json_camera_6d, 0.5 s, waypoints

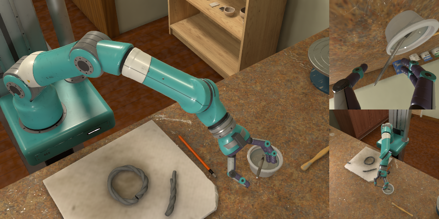R 216 142 857, 63 76 17, 74 -65 18, 67, tips 0 -41 120, 10 40 120, -10 40 120. Camera 791, -4 -69 -73
{"arm": {"position": [0.216, 0.142, 0.857], "rotation": [-0.248, -0.018, 0.969, 0.740, -0.649, 0.178], "gripper": 0.067, "thumb": [0.000, -0.041, 0.120], "index": [0.010, 0.040, 0.120], "middle": [-0.010, 0.040, 0.120]}}

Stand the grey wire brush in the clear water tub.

{"arm": {"position": [0.186, 0.078, 0.818], "rotation": [-0.248, -0.017, 0.969, 0.739, -0.649, 0.178], "gripper": 0.067, "thumb": [0.000, -0.041, 0.120], "index": [0.010, 0.040, 0.120], "middle": [-0.010, 0.040, 0.120]}}
